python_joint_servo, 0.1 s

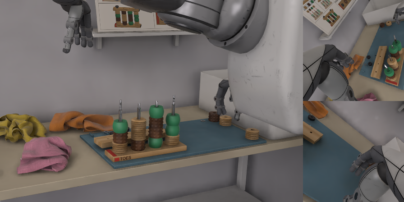R joints 65 67 -97 129 21 -65 100, 565 -218 903, 0 -1 -100, 100 1 0, 54, tips 13 15 134, 26 85 135, 7 86 136, -11 44 71. L joints 89 89 -85 131 86 -44 26, 570 262 1130, 0 0 -100, -77 64 0, 104, tips 9 10 133, 25 -112 135, 6 -113 135, -11 -113 131. Torso joints 764. Base. Camera -527 632 1288, 86 -45 -25, -46 -89 3
right.servo_j([1.126, 1.165, -1.689, 2.252, 0.366, -1.132, 1.751])
right.gripper.move(0.054)
right.move_thumb(0.013, 0.015, 0.134)
right.move_index(0.026, 0.085, 0.135)
right.move_middle(0.007, 0.086, 0.136)
right.move_ring(-0.011, 0.044, 0.071)
left.servo_j([1.548, 1.561, -1.476, 2.282, 1.496, -0.769, 0.455])
left.gripper.move(0.104)
left.move_thumb(0.009, 0.010, 0.133)
left.move_index(0.025, -0.112, 0.135)
left.move_middle(0.006, -0.113, 0.135)
left.move_ring(-0.011, -0.113, 0.131)
torso.move(0.764)
base.move(0.000, 0.000, 0.000)

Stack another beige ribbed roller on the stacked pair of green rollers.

right.servo_j([1.071, 1.268, -1.703, 2.215, 0.314, -0.999, 1.722])
left.servo_j([1.548, 1.560, -1.477, 2.282, 1.494, -0.769, 0.456])
